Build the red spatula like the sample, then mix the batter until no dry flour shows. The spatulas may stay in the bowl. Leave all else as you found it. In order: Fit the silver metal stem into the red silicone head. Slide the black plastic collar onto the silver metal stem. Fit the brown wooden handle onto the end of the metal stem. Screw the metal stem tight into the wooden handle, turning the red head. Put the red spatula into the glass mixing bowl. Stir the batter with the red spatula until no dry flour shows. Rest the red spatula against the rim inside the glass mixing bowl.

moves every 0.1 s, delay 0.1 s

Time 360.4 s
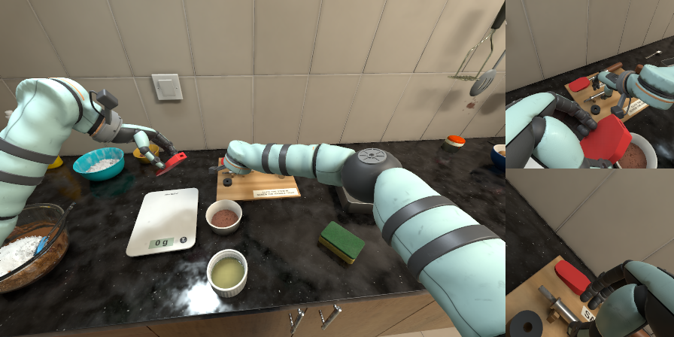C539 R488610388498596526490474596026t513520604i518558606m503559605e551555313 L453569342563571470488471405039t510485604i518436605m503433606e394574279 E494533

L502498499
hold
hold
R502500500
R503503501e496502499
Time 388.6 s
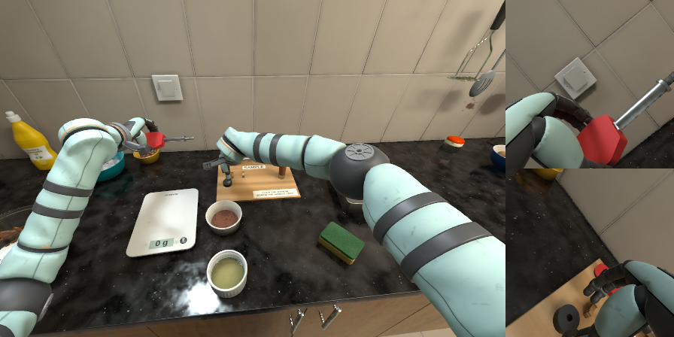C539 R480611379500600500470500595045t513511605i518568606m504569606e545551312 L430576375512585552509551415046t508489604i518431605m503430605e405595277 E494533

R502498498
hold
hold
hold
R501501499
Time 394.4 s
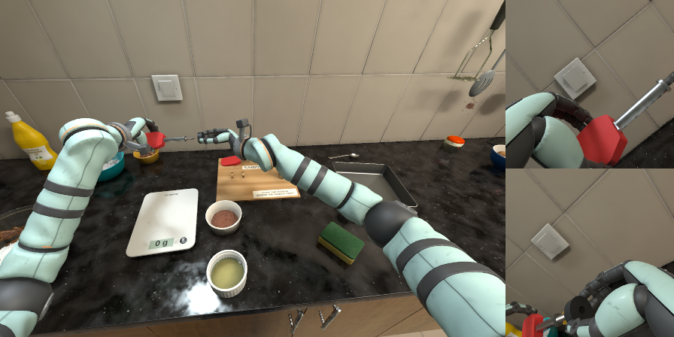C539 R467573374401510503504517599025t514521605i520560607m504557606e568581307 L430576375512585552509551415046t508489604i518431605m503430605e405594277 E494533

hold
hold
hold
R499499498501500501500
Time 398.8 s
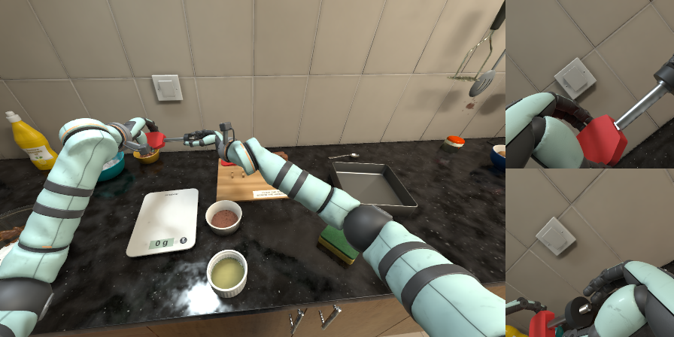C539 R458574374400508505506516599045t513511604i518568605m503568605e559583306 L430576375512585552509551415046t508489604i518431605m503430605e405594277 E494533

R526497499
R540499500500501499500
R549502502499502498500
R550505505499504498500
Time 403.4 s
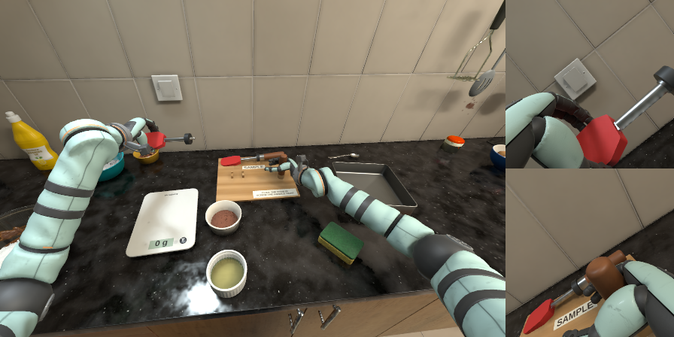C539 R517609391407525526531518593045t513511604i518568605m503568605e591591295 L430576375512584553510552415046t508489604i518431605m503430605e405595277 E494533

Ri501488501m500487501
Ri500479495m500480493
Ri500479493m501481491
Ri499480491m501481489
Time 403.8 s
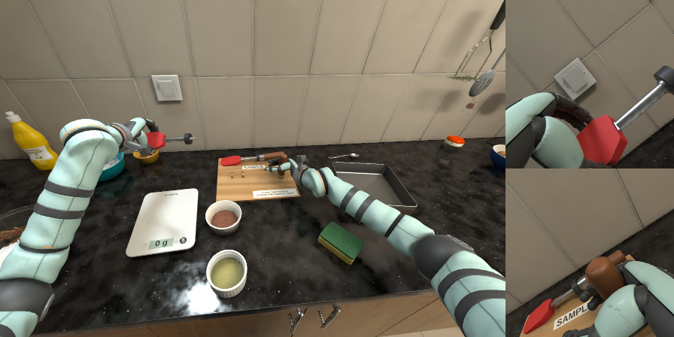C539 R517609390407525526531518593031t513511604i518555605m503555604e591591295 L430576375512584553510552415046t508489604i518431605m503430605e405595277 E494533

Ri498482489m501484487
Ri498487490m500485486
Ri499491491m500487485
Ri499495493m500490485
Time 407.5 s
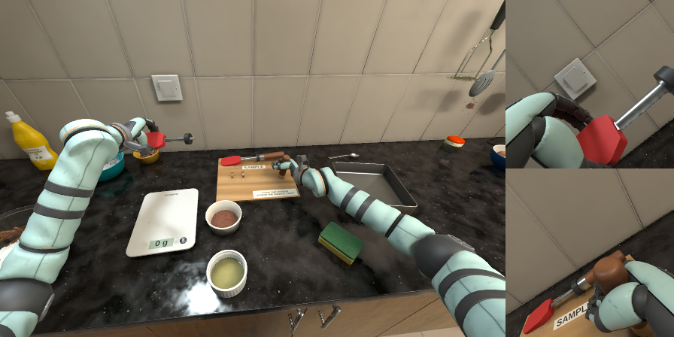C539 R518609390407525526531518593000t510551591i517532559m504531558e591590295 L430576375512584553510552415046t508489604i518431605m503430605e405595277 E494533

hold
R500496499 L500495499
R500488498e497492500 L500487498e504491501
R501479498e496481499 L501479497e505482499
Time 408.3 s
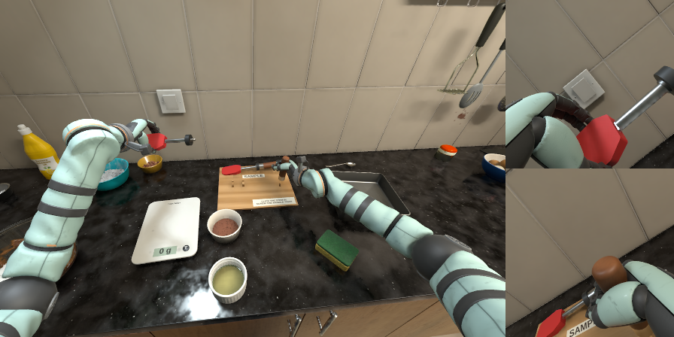C538 R517608394407524527531518593000t509552591i518533560m504531558e590590298 L430574379512584553510552415046t508489604i518431605m503430605e406594280 E494533

R500491499e494478500 L500491501e504484496
R500498499499500500500 L500498500
L500500499
hold
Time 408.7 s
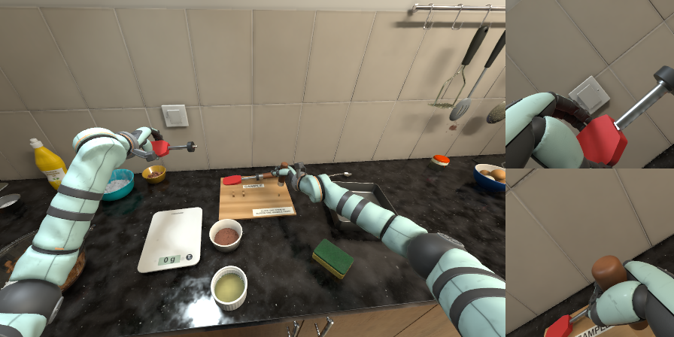C536 R517611397407524526531518593000t509552591i518533560m504531558e588589301 L429578382512584553510552415046t508489604i518431605m503430605e407595282 E494533

hold
hold
R500494497
R500490497
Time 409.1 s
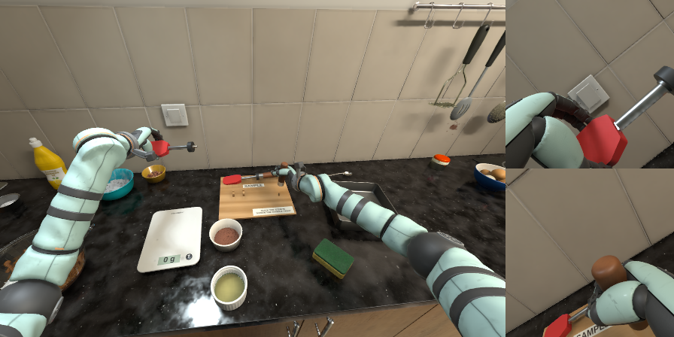C536 R517611397407525526531519593000t509552591i518533560m504531558e588589300 L429578382512584552510552415046t508489604i518431605m503430605e407595281 E494533

R500483498499500504500 L503497497500499500500
R499476498497499508500 L506497495500498500500
R500473498496498512500 L509497494501498500500
R500472498496498516500 L512497493501498500500
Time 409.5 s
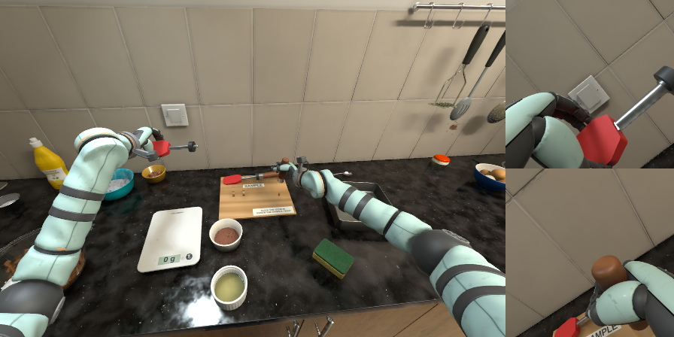C536 R517605397405519525530523593000t509552591i518533560m504531558e590586301 L430577381511584553511552415046t508489604i518431605m503430605e408596282 E494533

R501472498495498517500 L517497491501496500500
R501473497495498517500 L521497489501495500500
R501474495495498518500 L524496487501494500500
R501476493495497518500 L525496486501494500500
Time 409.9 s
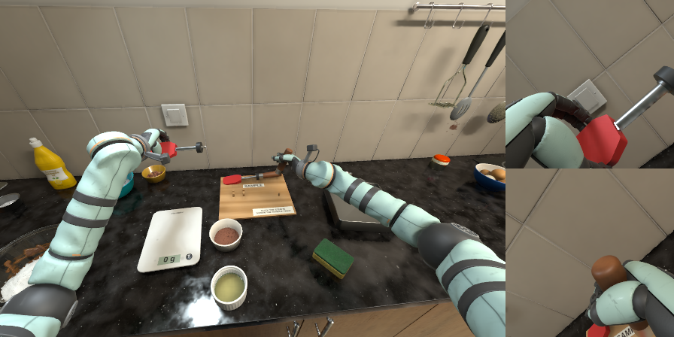C536 R517593397402497522519536591000t509552591i518533560m504531558e591584301 L437577378508583555516553417046t508489604i518431605m503430605e413599282 E494533

R502478492495497517500 L526496486501494500500
R502479491495498517500 L526496487502494500500
R502479490495498517500 L526496487502494500500
R502480489495498517500 L526496486501493500500e524504503
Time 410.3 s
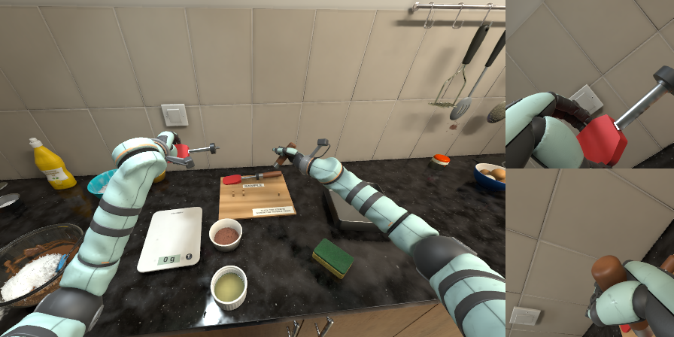C536 R518583394406473519505546588000t509552591i518533560m504531558e591590299 L449576373503582557523555420046t508489604i518431605m503430605e423603283 E494533

R502481489495498517500 L526496486501494500500e516499505
R503480490495498518500 L525496486501494500500e508495506
R502480490495498517500 L525496486501494499500e507492508
R501480489495498517500 L525496487501494499500e509491508
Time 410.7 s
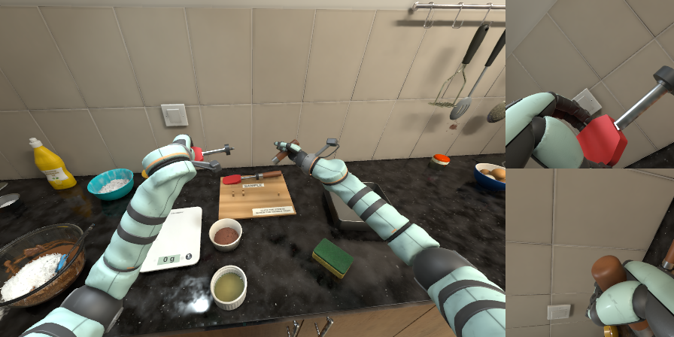C536 R519574390415451520489553584000t509552591i518533560m504531558e590595296 L460575367497581558531556423046t508489604i518431605m503430605e430603285 E494533

R501480489495497517500 L526497487501494500500e511491508
R502480489495497517500 L525496486502494500500e513491509
R501480489495498517500 L524496487502494500500e516493507
R500481489495498517500 L522496488501495500500e521497504
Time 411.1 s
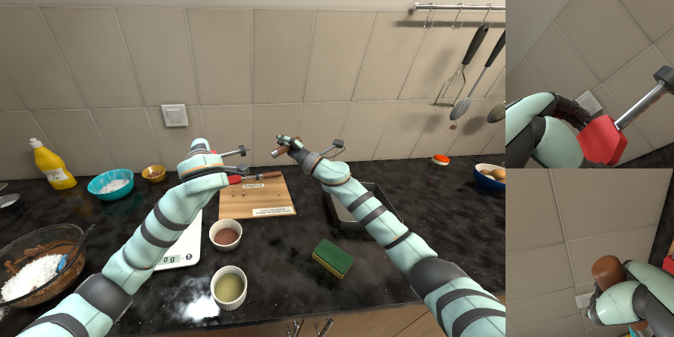C536 R521566386430432521471555579000t509552591i518533560m504531558e589599293 L471574362491580560539558428046t508489604i518431605m503430605e435600288 E494533

R495484489496498514500 L517496490500496500500e520499501
R489488489497499511500 L512498493500497500500
R488492491499499506500 L508498495501498499500
R490497494 L505498495
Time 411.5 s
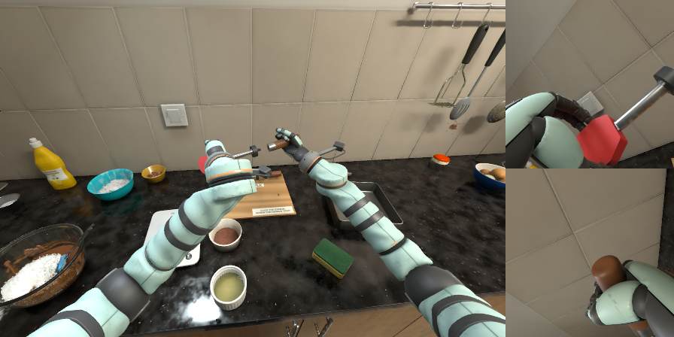C536 R519559382445420525458552574000t509552591i518533560m504531558e586603291 L479573358487579560543559432046t508489604i518431605m503430605e443599289 E494533

L502498497500499500500
hold
hold
hold
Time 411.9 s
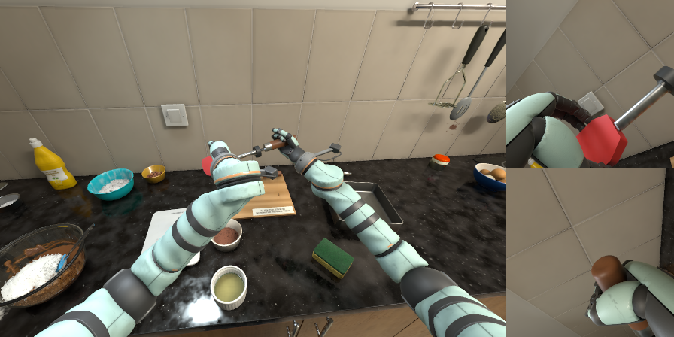C536 R517559381446419525456551574000t509552591i518533560m504531558e586603291 L481573357486579560544559433046t508489604i518431605m503430605e446599288 E494533

L499498498
hold
R498498498 L498498498
L497498498
hold
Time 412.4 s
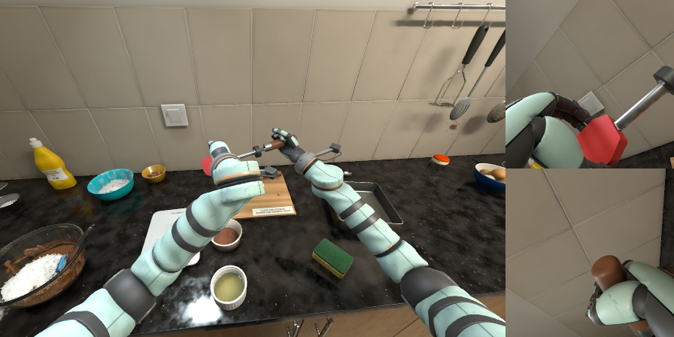C536 R517559381446419525457551574000t509552591i518533560m504531558e585603291 L481573357486579560544559433046t508489604i518431605m503430605e446600288 E494533

hold
R498497496
R498496493499499501500
R498495491
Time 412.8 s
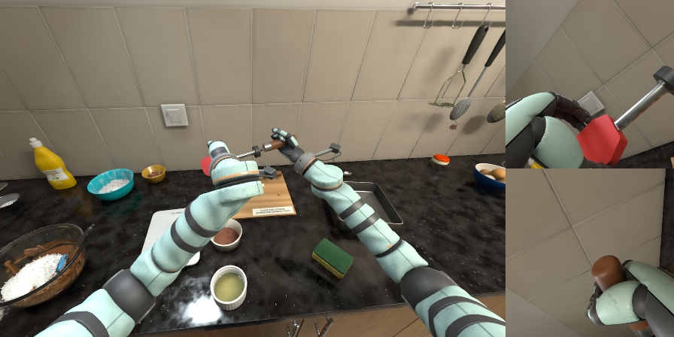C536 R517559381446419525457551574000t509552591i518533560m504531558e586603291 L481573357486579560544559433046t508489604i518431605m503430605e445600288 E494533

R498495491
R498497494500499500500
hold
hold
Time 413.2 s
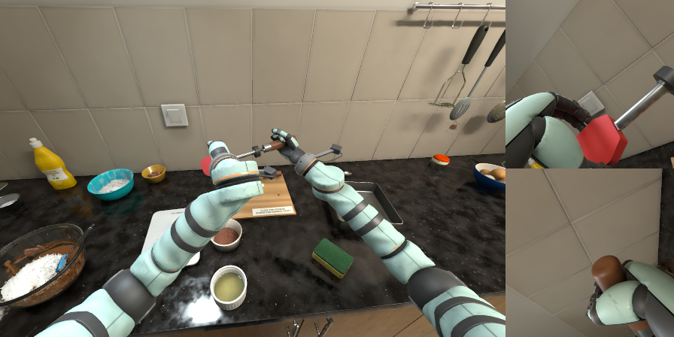C536 R517558378447419525455552573000t509552591i518533560m504531558e588602291 L481573357486579560544559433046t508489604i518431605m503430605e445600288 E494533

hold
R498498498
R496498497
R495498496
R496498497
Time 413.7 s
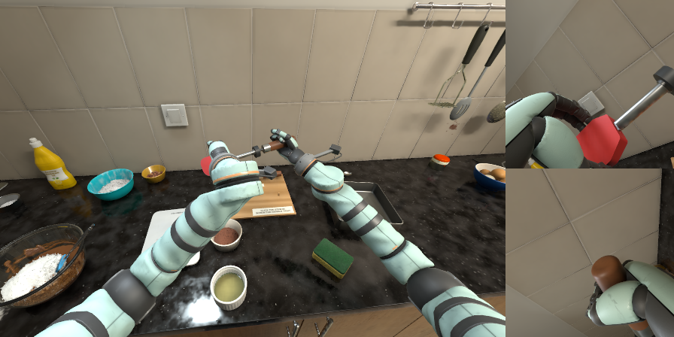C536 R516558378447419525455552573000t509552591i518533560m504531558e588603291 L481573357486579560544559433046t508489604i518431605m503430605e445600288 E494533

R497498498
R498498498
hold
hold
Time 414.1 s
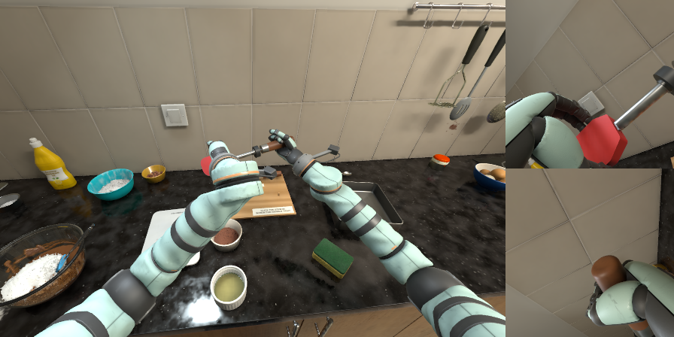C536 R515558377447419525455552573000t509552591i518533560m504531558e588603291 L481573357486579560544559433046t508489604i518431605m503430605e445600288 E494533

R498498497
R496498497 L499498498501500500500
R495499498499500500500 L499499498503500501500
R495499498497500499500 L499499498506499502500
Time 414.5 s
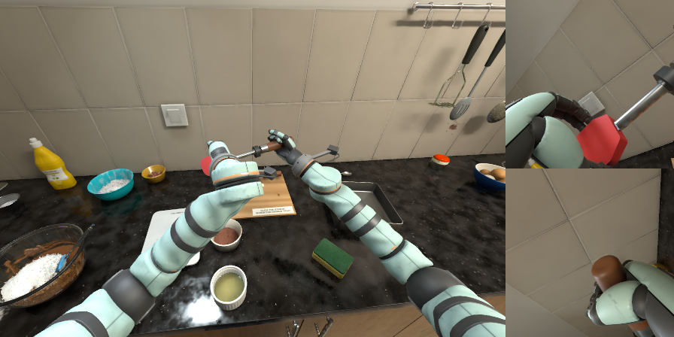C536 R514558377447419525455552573000t509552591i518533560m504531558e588602291 L481573357486578561544560433046t508489604i518431605m503430605e445600288 E494533

R495498498495501498500 L499500497511499504500
R497498499494501497500 L500500497515499506500
R497499500493500497500 L501500498516498506500
R498499501492501497500 L501500498516498506500e484496502
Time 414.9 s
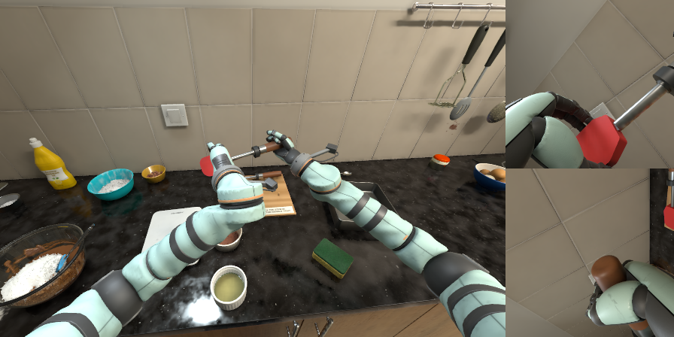C536 R513559377445423532457559569000t509552591i518533560m504531558e594594294 L480573357479565573540574446046t508489604i518431605m503430605e440600288 E494533

R497499501491501496500 L500501498517498506500
R497499500491501496500 L500501498517498507500
R498500500492501497500 L500501498516499507500
R498500500492501497500 L500500498516499506500
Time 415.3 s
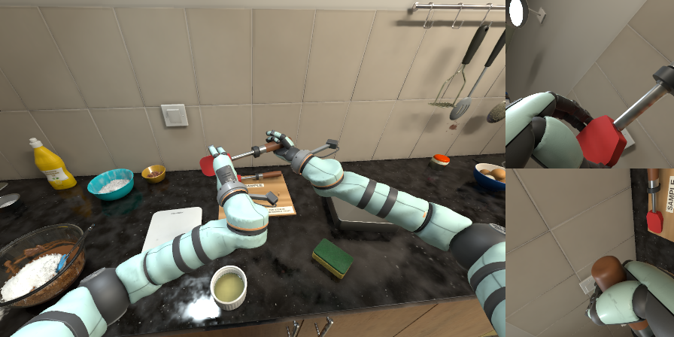C536 R513559379442431542462569561000t510553591i518534560m504531558e601578298 L480574357470542586533589468046t507489604i518431605m503430605e434600288 E494533

R497499500492501496500 L500500499516498506500
R498499500493501497500 L500500499515498506500e497495503
R498499499496500498500 L500499499509499503500
R498498499 L500498499503500501500
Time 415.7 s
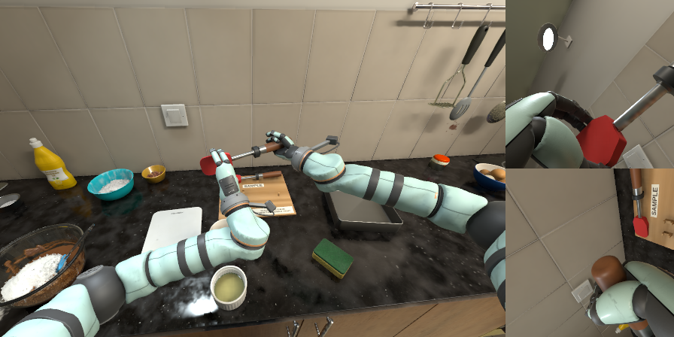C536 R513560380440438550466577554000t510553591i518534560m504531558e603566300 L480574357465519592526596490046t507489604i518431605m503430605e432599289 E494533

hold
L499498499
Lt506477496i500513498m500510498
Lt502492500i500504500m500503500
Lt500501500i500499500m500499500
Li500498500
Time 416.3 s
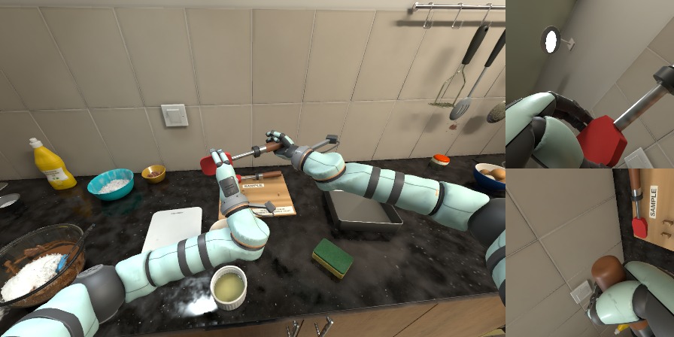C536 R513560380439438550466577554000t510553591i518534560m504531558e603565300 L480574357465518592525596491048t508491604i518431605m503430605e432598289 E494533

Lt500501500i500498500m500498500
Lt500501500i500497500m500497500
Lt501505500i500495500m500494500
Lt504511499i500491500m500490500
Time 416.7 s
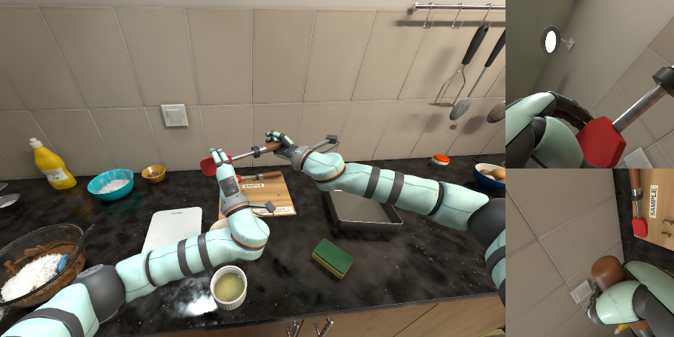C536 R513560380439438550466577554000t510553591i518534560m504531558e603565300 L481574357466518592525596491053t507493604i518428605m503427605e432598289 E494533

Lt506510500i500494500m500494500
Lt505505500i500497500m500498500
Lt503500501m500502500
Lt501497500
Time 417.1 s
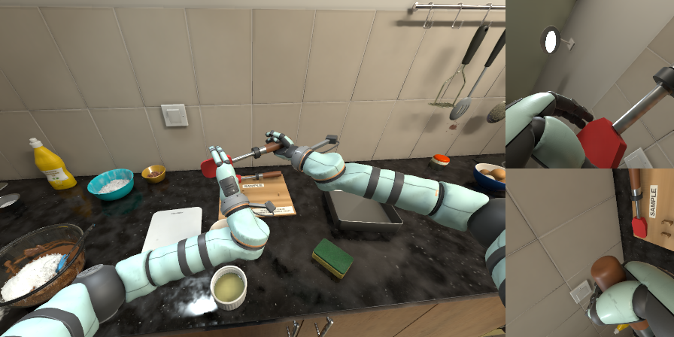C536 R513561380439438550466577554000t510553591i518534560m504531558e603565300 L481574357466518592525596491069t512502604i518421605m503420605e432598289 E494533

hold
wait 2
L500498496
L500497491
L497495481500500499500
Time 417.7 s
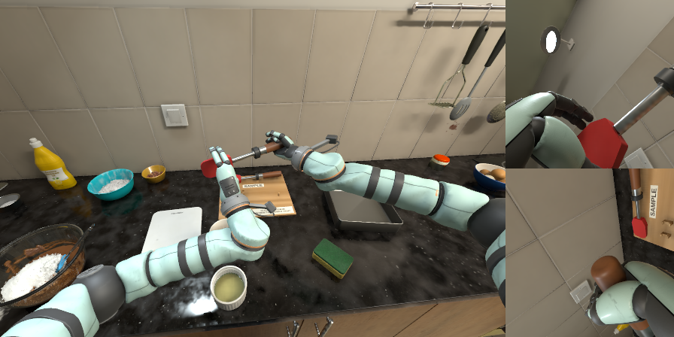C536 R513560380439438550466577554000t510553591i518534560m504531558e603565300 L481574356466518592525596491066t513500604i518421605m503422605e432598289 E494533

L492494473499502497500
L489495478498506493500
L489495488496509489500
L490496495495510487500e486502495
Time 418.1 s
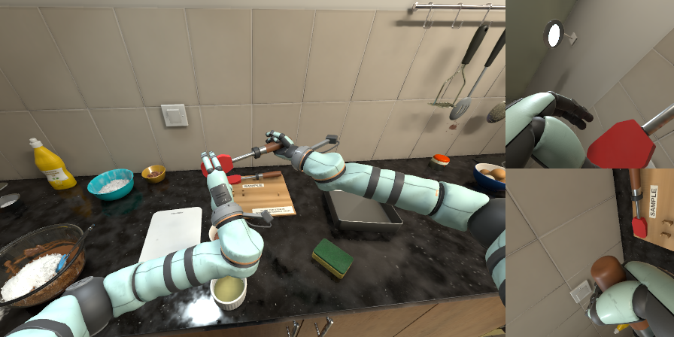C536 R513560380439438550466577554000t510553591i518534560m504531558e603565300 L478572348471522593530595487066t513500604i518421605m503422605e427602285 E494533

L492497497495511486500e486501496
L493496498496511486500
L493496497496511486500
R500497497 L492496497495511486500
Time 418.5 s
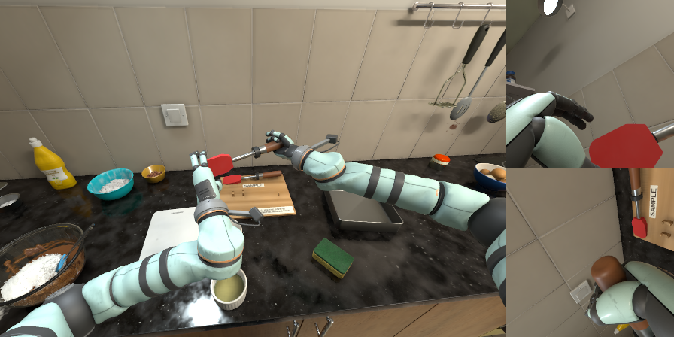C536 R513560380439438550466577554000t510553591i518534560m504531558e603565300 L476571347496534594547584472066t513500604i518421605m503422605e421603282 E494533

L492497497495511486500
R500498497500501501500 L492497497495511487500
R500498497 L492497498495511487500e481497493
R500498496500500501500 L492497499496511486500
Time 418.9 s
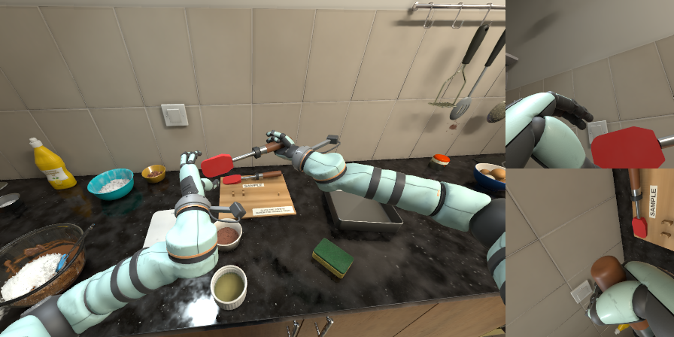C536 R513560379440438550466577554000t510553591i518534560m504531558e604565300 L473571346520540590557569457066t513500604i518421605m503422605e415605279 E494533

R501497496500500502500 L492497498496511486500
R502497495500501502500 L492498498495511486500
R502497493501501502500 L492497498495511487500
R502497493501501502500 L493498498495511487500e478493490
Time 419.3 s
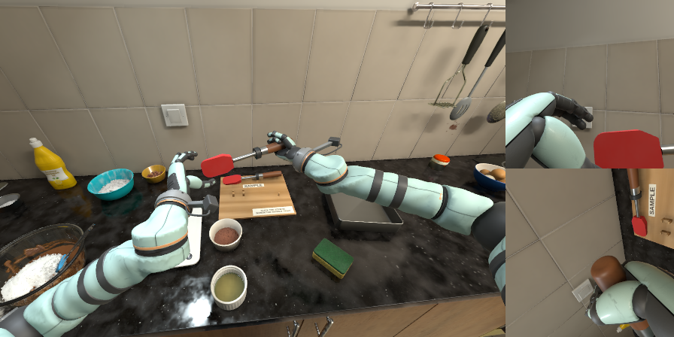C536 R514560378441437550465576555000t510553591i518534560m504531558e605566299 L471570346543539581562553442066t513500604i518421605m503422605e407604274 E494533

R503497493501502502500 L493498498495511486500e478492490
R503497492501502502500 L492498498495511486500
R504497491501501503500 L492498499496511486500
R504496491501502503500 L493497499496512486500
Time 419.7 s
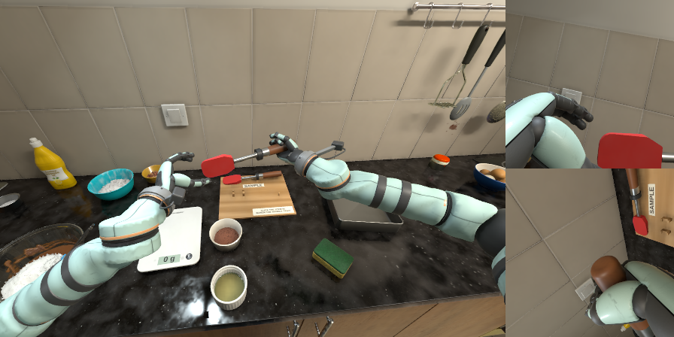C536 R515559375444434551464574557000t510553591i518534560m504531558e606568298 L468570345564533569560535428066t513500604i518421605m503422605e398601270 E494533

R504497491501502503500 L493498498495512487500
R503496492501501503500 L493498498495511487500
R503497493501501502500 L494498499495511486500
R503497493501501502500 L494498499495511486500e485490489
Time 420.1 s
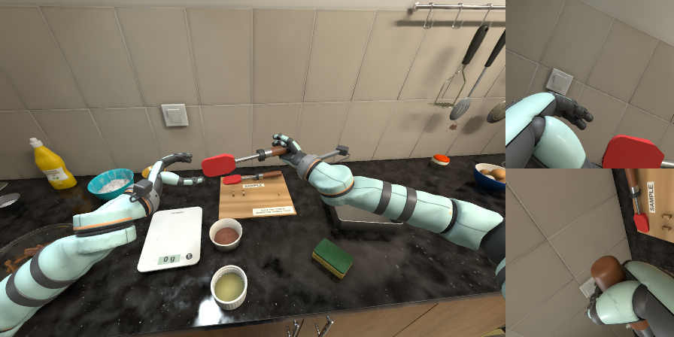C536 R517559372448431551463572559000t510553591i518534560m504531558e608571296 L466569345581523554551517416066t513500604i518421605m503422605e390598264 E494533

R503497494500501502500 L494499499495511487500e485488490
R502497494500501502500 L494499499495511487500e486488491
R502497495501501502500 L495499499496511487500
R501498496 L500498501496510488500
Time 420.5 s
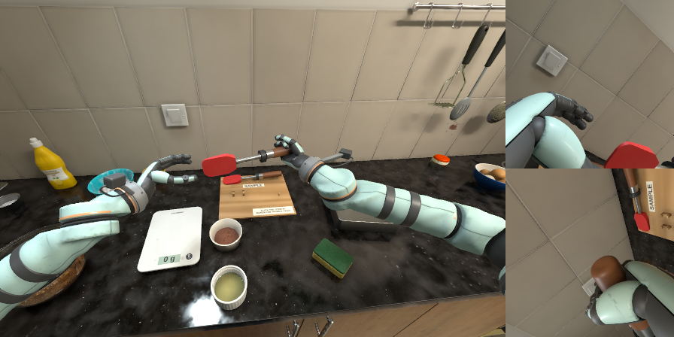C536 R519558370450430551462570560000t510553591i518534560m504531558e609572294 L464569345592508538538500407066t513500604i518421605m503422605e384593259 E494533

R501498497 L506498502497507491500
L510499502498504495500
R501498498500501501500 L509498501
L505498500
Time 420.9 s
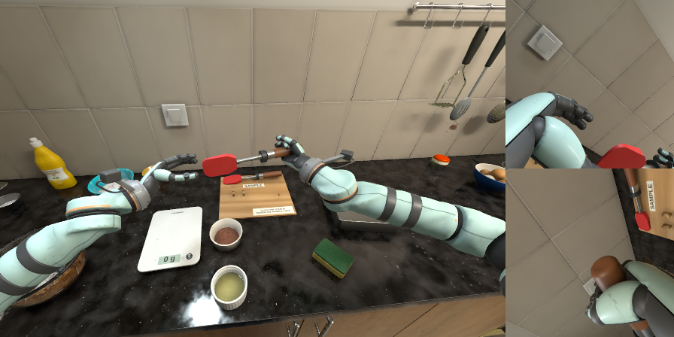C536 R519558369451429551462570561000t510553591i518534560m504531558e610573293 L466568345596498529529492405066t513500604i518421605m503422605e383591260 E494533

hold
hold
R500498498 L501499498501500500500t500496500i500502500m500503500
L501500498502500500500t500493500i500505500m500505500
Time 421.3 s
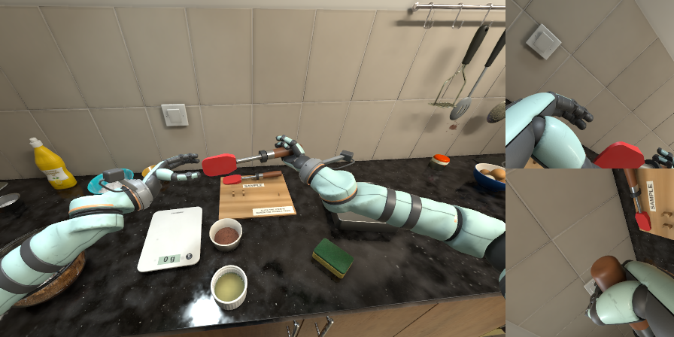C536 R519558369452429551462570561000t510553591i518534560m504531558e609573294 L467568346596499529529493405066t513500604i518421605m503422605e384592261 E494533

L502501498503499500500
L504502498503498499500t500494500i500505500m500505500
L505502498504498499500t500494500i500505500m500505500
L506502499504499500500t500495500i500505500m500505500
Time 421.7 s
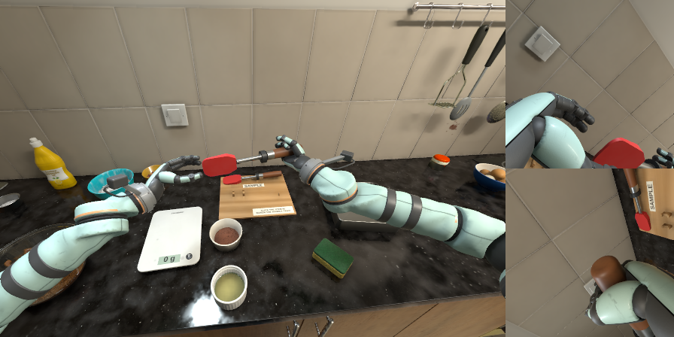C536 R519558369452429551462570561000t510553591i518534560m504531558e609573293 L468569345595497531531497405053t513493604i518427605m503427605e386596260 E494533

L506501500t500495500i500505500m500505500
L506499500t500496500i500505500m500505500
L507498500t500496500i500505500m500505500
L506498500t500496500i500505500m500506500
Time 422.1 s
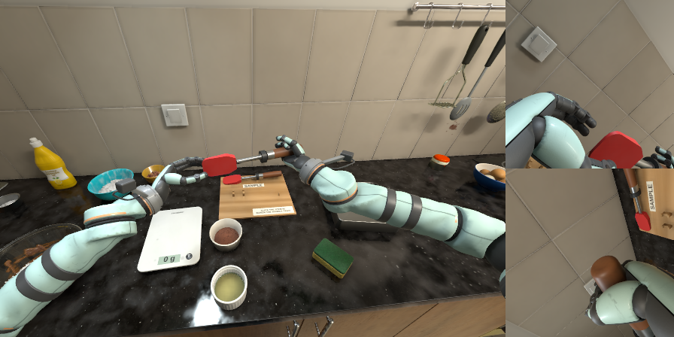C536 R519558369452429551462570561000t510553591i518534560m504531558e609573293 L471570346595496531531499405041t513487604i518433605m503434606e390600261 E494533

L506498501t500496500i500505500m500506500
L506498501i500505500m500506500
L506498500t500497500i500505500m500506500
L505498500t500497500i500505500m500506500
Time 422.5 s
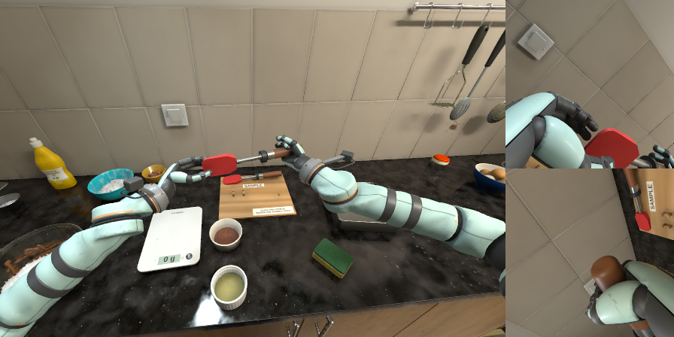C536 R519558369452429551462570561000t510553591i518534560m504531558e609573293 L474570347595496531531499405031t513483604i518439605m503441606e392601263 E494533

L505498500t500496500i500506500m500506500
L504499500t500496500i500506500m500506500
L502499500t500496500i500506500m500506500
L501498499t500496500i500506500m500506500
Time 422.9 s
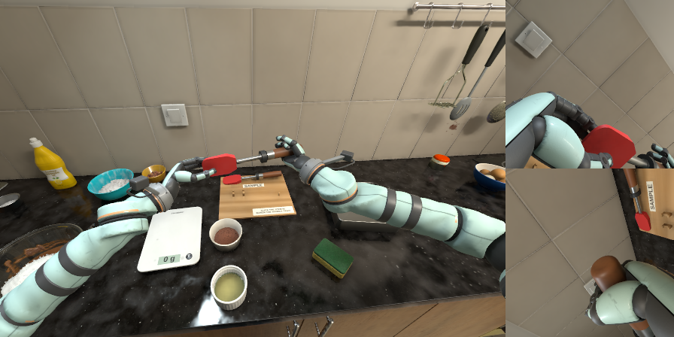C536 R519558369452429551462570561000t510553591i518534560m504531558e609573293 L476570347595496531531499405020t513479604i518446606m503448606e394602264 E494533

Lt500496500i500506499m500506499
Lt500496500i500506499m500506499
Lt500496500i500505500m500506500
Lt500496500i500504500
